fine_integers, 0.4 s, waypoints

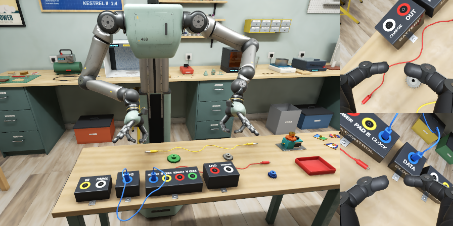R 540 -106 153, 75 11 -66, 51 -72 46, 20, tips 0 -20 129, 23 102 130, 0 18 130, -23 101 131. L 540 322 171, 58 -29 -76, -71 -64 -30, 20, tips 0 20 129, 23 -103 129, 0 -18 130, -23 -103 129. Base. Camera 1262 -48 631, -90 11 -43, 12 99 0
54023,-10571,15277,24676,10495,11846,1963,0,-1977,12918,2303,10217,12956,0,1756,13035,-2303,10087,13079,53995,32212,17147,-26222,13389,-10906,1988,0,1971,12908,2303,-10278,12906,0,-1786,13033,-2303,-10270,12914,0,0,0

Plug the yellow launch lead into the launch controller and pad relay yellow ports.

47897,-6689,14818,23977,14948,7228,1982,0,-1965,12875,2303,10225,12948,0,1732,13040,-2303,10290,12882,49786,37450,15217,-25024,16818,-6227,2017,0,1945,12975,2303,-10210,12972,0,-1745,13047,-2303,-10228,12900,0,6,2
